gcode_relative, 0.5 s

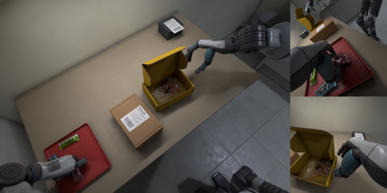R 679 -124 148, 7 50 -86, 98 -19 -3, 61, tips 22 17 153, 30 99 155, 6 99 155. L 652 590 3, -1 -1 -100, 8 100 -1, 19, tips 25 -30 133, 26 -85 135, 8 -54 81. Base. Camera 413 335 776, 38 -24 -89, -61 -79 -4

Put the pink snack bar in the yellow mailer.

T2 G91 G1 X0.7 Y-0.1 Z27.7 A0.0 B0.0 C0.0 S4.7
T2 M100 (middle) 0.0 -2.0 -2.7
